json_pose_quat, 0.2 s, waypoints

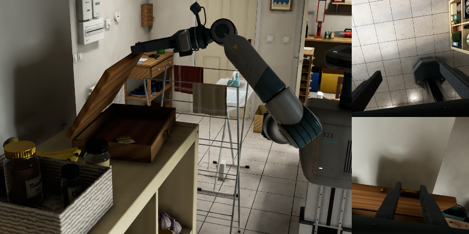R 484 -630 1737, 13 -97 -21, -99 -13 0, 40. L 624 241 1523, 0 0 -100, 0 -100 0, 128. Camera 1687 -121 1973, -90 -29 -33, -31 95 1
{"right": {"position": [0.484, -0.630, 1.737], "rotation": [0.414, 0.586, -0.514, 0.471], "gripper": 0.040}, "left": {"position": [0.624, 0.241, 1.523], "rotation": [0.000, 1.000, 0.000, -0.002], "gripper": 0.128}}

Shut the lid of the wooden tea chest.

{"right": {"position": [0.476, -0.576, 1.693], "rotation": [0.409, 0.590, -0.518, 0.466], "gripper": 0.034}, "left": {"position": [0.623, 0.241, 1.523], "rotation": [0.000, 1.000, 0.000, -0.001]}}
